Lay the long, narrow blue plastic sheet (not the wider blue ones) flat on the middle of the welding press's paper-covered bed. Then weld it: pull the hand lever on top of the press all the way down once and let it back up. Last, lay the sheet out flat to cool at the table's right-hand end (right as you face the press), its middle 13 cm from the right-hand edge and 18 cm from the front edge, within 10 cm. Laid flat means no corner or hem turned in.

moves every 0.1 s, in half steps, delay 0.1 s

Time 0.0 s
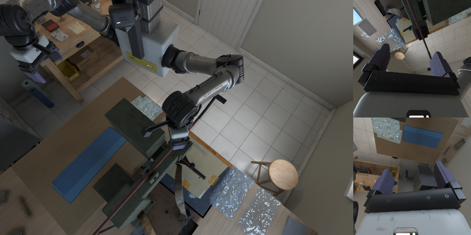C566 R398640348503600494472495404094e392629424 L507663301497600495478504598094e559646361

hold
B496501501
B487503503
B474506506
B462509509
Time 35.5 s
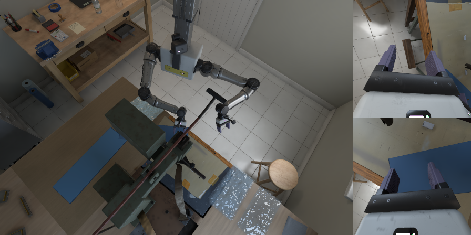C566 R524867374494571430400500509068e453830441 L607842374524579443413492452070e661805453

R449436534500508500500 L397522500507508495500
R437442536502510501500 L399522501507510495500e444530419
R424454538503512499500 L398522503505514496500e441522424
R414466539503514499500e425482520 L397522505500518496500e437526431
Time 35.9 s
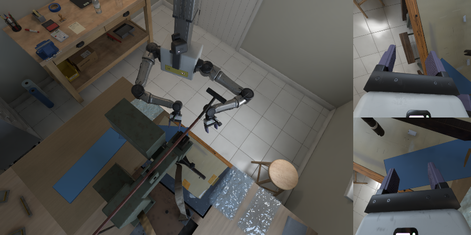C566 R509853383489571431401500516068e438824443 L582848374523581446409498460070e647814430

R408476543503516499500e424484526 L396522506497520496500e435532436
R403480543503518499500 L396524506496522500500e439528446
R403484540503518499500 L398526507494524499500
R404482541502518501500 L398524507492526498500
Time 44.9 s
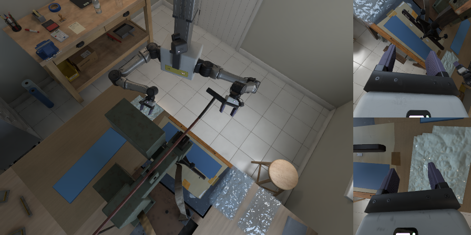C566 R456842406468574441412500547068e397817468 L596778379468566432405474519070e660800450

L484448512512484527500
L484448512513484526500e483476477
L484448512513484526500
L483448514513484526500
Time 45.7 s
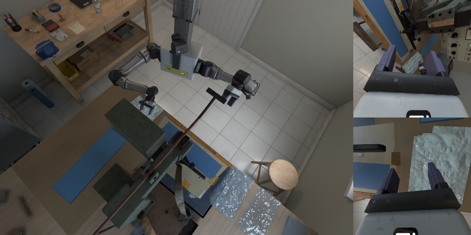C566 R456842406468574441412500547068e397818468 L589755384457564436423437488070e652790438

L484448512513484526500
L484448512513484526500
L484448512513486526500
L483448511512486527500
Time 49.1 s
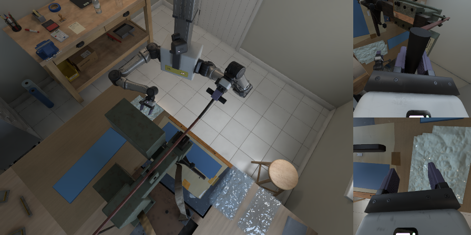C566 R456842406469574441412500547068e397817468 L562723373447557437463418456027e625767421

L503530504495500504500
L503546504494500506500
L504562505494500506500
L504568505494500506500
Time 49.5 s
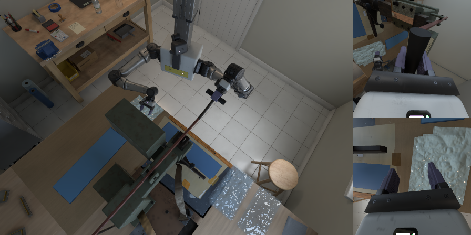C566 R456842406469574441412500547068e397817468 L563727373445552435467414460027e629771421

L503570504494500506500
L503568504495502504500
L502564501496502503500
L502560501499502502500
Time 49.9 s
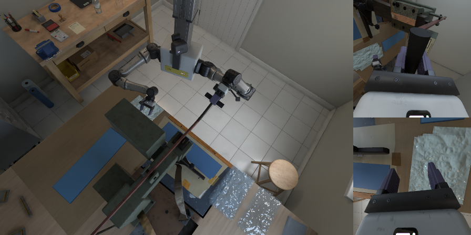C566 R456842406469574441412500547068e397817468 L563738374442543431472410467027e637781424

L502552501500500500500
L502546501501500498500
L502540501503500499500
L502534501
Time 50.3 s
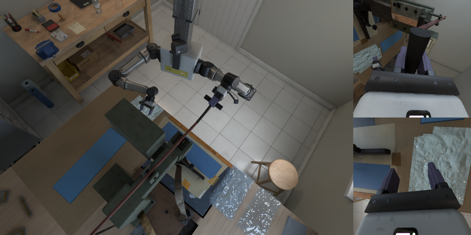C566 R456842406469574441412500547068e397817468 L563743374441539430475408470027e641786426

hold
L502528501
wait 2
L502522501
L502514501507500495500
L504500502509500491500
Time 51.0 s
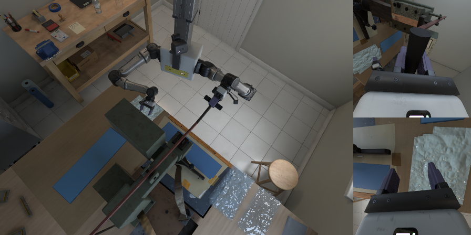C566 R456842406469574441412500547068e397818468 L563744374441539429475408471027e641787427

L504488502512500491500
L502476501512500491500e476466489
L502468501513500489500
L502462501513500489500
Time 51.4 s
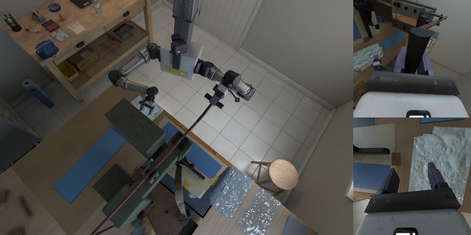C566 R456842406468574441412500547068e397817468 L563737374442545432471411466028e637781424

L500462500512500491500
L500468500509500491500
L500476500508500493500
L502486501
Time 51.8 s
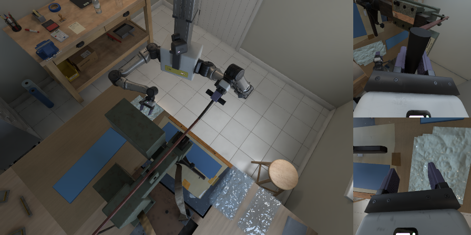C566 R456842406468574441412500547068e397817468 L563726373445554436465416459027e628771421

L502494501504500497540
L504504502501500498540
L504504502501500498540
L504504502501500498540
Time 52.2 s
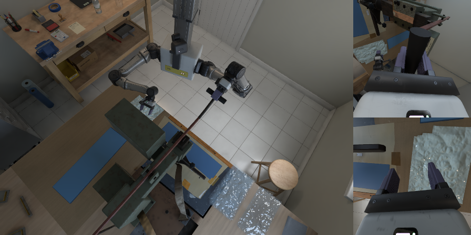C566 R456842406469574441412500547068e397818468 L562723373446557437464418457027e625767421

L500500500500500500534
hold
hold
hold
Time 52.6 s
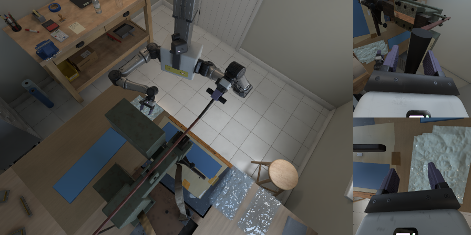C566 R456842406469574441412500547068e397817468 L563724373447557438463418456062e625767421

hold
hold
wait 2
R506504497 L507492508
R515506494 L515484518
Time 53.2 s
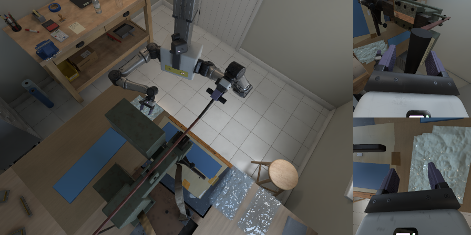C566 R456842406469574441412500547068e397817468 L563724373447557438463418456069e625767421

R527510488502502501500e520490477 L527480529
R536514484e529480468 L536486538
R546516480501500498500e538488464 L542504544
R552518476501500498500e541500463 L546526546
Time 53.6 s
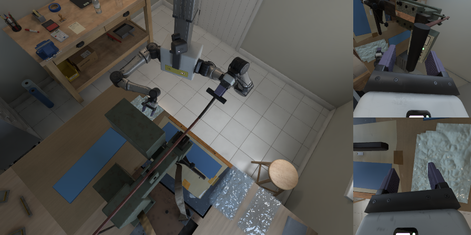C566 R461844404468574442412499548068e401816463 L568720379447557438463418456069e628766423

R555520475e547488460 L547554542
R556520478501502498500e549482461 L545576534499500497500
R555520480 L538582526498502495500
R554522482500502500500 L533576518496506491500
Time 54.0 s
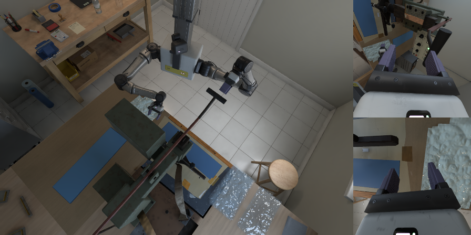C566 R473848399468575442413500548068e411813455 L578731388447557437463418457069e640776429

R555524483500502500500e557506467 L526566510493510484500
R557526484500502500500e557484467 L521558500491514479500
R556524485500504500500e557490472 L516550493488516475500e522526522
R553522486500504500500e555508475 L514548492488516473500e521520521
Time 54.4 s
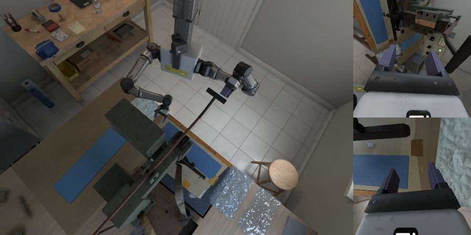C566 R485854395467575443413500550068e423813447 L584746391449559437451420464069e649787436

R550522489 L514546492486516472500
R543520492500502500500 L515546490486516472500
R531514494 L513544489486516472500
R519508495500502500500 L513544489486516472500
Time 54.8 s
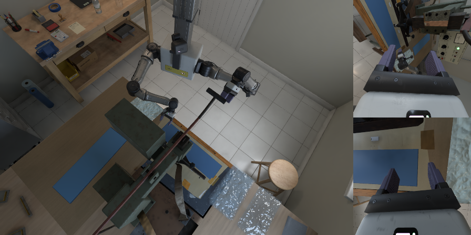C566 R497859392465575444415500552068e436816442 L588757388455563437429432482069e654793441

R509504496 L512544491486518472500
L513544489487518474500
L513546489487516474500
L513546489486516472500
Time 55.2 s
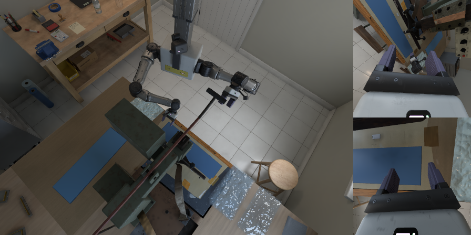C566 R499859391465575445415500553068e438817442 L590766386459565436417445497069e657796445

L512544491486516472500
L515542490485516473500
L513544489485516473500
L513544489488516473500
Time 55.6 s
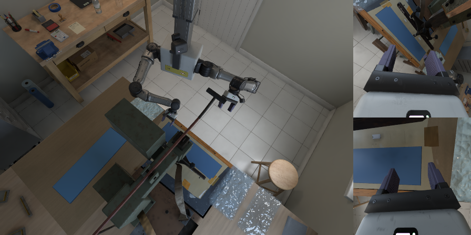C566 R499859391465575444415500553068e438817442 L593776384465566433408464513069e660799450

L512544491488516473500
R500500500 L512544491485516473500
L512538491486514476500
L511532492490512481500
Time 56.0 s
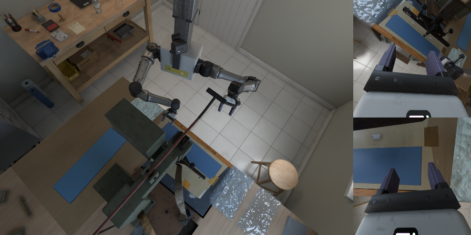C566 R499859391465575444415500553068e438817442 L596787381471565430405489529069e663803457

L508522493494508485500
L505514496496506491500
L501506498497502496500
L500502500
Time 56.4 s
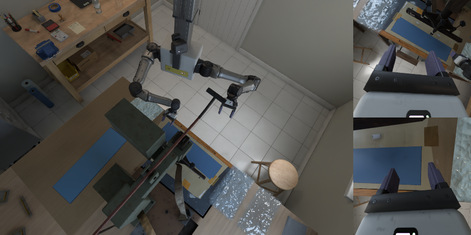C566 R499859391465575444415500553068e438817442 L598791380473564428406499535069e664803459

hold
L500500500500500500500
hold
R500506496500502500500
R499514493
R501526487497506501500
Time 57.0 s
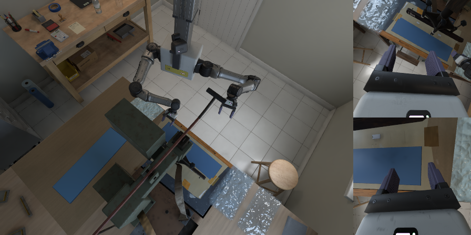C566 R499860391465575445415500553068e438817442 L597791380473564428406500535069e664803459

R500534479496508503500
R498544474496510503500
R498550471494512503500
R498552471495512504500
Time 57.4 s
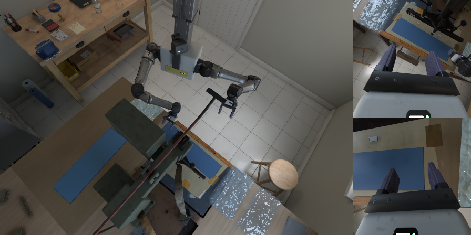C566 R498867387460574445419500558068e442821441 L598791380473564428406500534069e664803459

R497548476496510503500
R498542483497506501500
R498534487497504501500
R498524492
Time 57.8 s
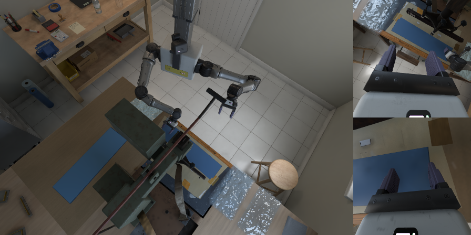C566 R498878381455571446423500564068e447827441 L598791380473564428406500534069e664803459

R497518496
R498510499
R499506502
hold
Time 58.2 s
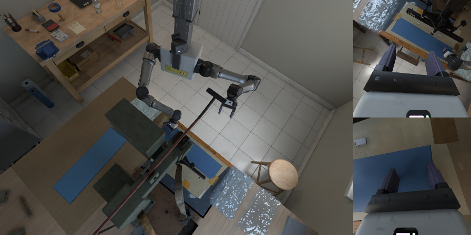C566 R498882380454570446424500565068e448829442 L597791380473564428406500534069e664803459

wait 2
R499506502500500500490
R499506502500500500490
R499506502501500498490
hold
R500506500500500500490
R500506500500500500490
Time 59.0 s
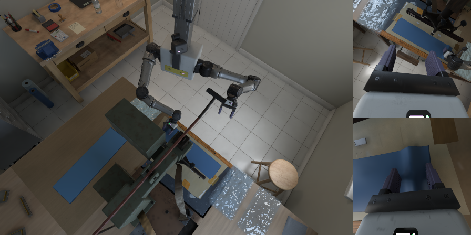C566 R497882380454571446424500565058e448829442 L597791380473564428406500534069e664803459

R499506502501500498490
R499506502501500498490
R499506502500500500490
R501506503500500500490
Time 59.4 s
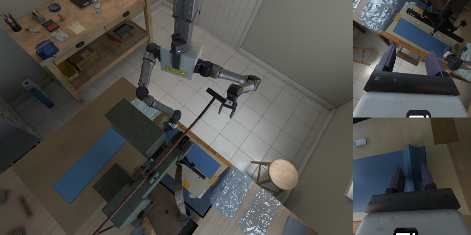C566 R497882380454570446424500565034e449829442 L597791380473564428406500534069e664803459

R501506503500500500490
R499506502503500499490
R499506502503500499490
R499506502500500500491
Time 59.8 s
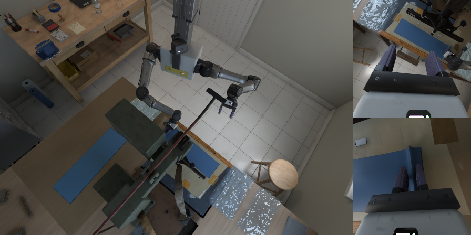C566 R498882380454571446424500565019e449829442 L597791380473564428406500534069e664803459

R499506502500500500493
R498506504500500500495
hold
R502506501503498499495
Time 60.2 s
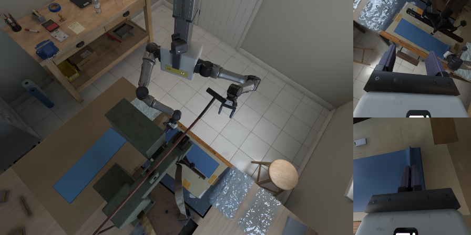C566 R497882380454570446424500565002e448829442 L597791380473564428406500534069e664803459

hold
R499506502500500500500
hold
R495502504
